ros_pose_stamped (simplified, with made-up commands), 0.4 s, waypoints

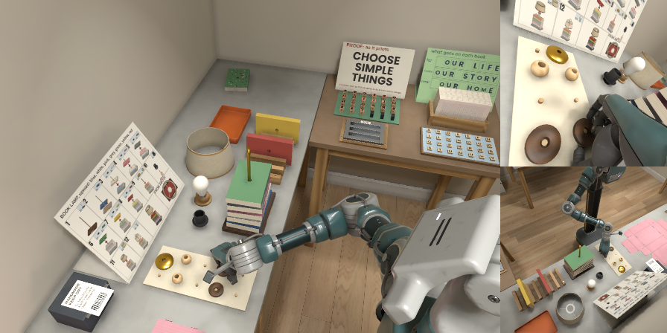R 498 -319 6, 0 0 -100, 77 -64 0, 31, tips 15 15 107, 16 79 108, 6 44 74, -10 41 66, -22 39 60. Base. Camera 230 269 1054, 21 -69 -69, -96 -28 -1
pose: {position: {x: 0.4978, y: -0.3194, z: 0.0061}, orientation: {x: -0.906, y: -0.423, z: -0.002, w: 0.001}}
gripper: {position: 0.0314}
thumb: {thumb_x: 0.0153, thumb_y: 0.0149, thumb_z: 0.1074}
index: {index_x: 0.0158, index_y: 0.0785, index_z: 0.1079}
middle: {middle_x: 0.0060, middle_y: 0.0440, middle_z: 0.0744}
ring: {ring_x: -0.0097, ring_y: 0.0406, ring_z: 0.0664}
little: {little_x: -0.0216, little_y: 0.0390, little_z: 0.0600}
base: {forward: 0.0000, left: 0.0000, turn_left: 0.000}

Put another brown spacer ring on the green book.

pose: {position: {x: 0.4977, y: -0.3194, z: 0.0055}, orientation: {x: -0.906, y: -0.423, z: -0.001, w: 0.001}}
gripper: {position: 0.0229}
thumb: {thumb_x: 0.0162, thumb_y: 0.0203, thumb_z: 0.1056}
index: {index_x: 0.0167, index_y: 0.0716, index_z: 0.1074}
middle: {middle_x: 0.0060, middle_y: 0.0435, middle_z: 0.0734}
ring: {ring_x: -0.0097, ring_y: 0.0407, ring_z: 0.0654}
little: {little_x: -0.0214, little_y: 0.0394, little_z: 0.0598}
base: {forward: 0.0001, left: -0.0002, turn_left: 0.000}
